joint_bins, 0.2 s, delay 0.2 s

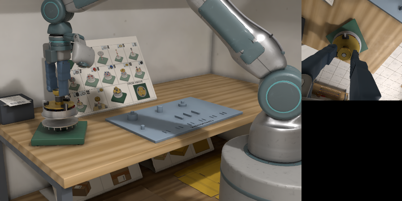R joints -31 38 73 0 68 -68, 589 332 156, 0 1 -100, -99 -14 0, 41. Torso joints 107. Base. Camera -422 889 460, 71 -65 -28, -68 -74 1

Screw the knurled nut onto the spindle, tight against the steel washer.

130 128 127 127 128 49 115 128 128 128 128
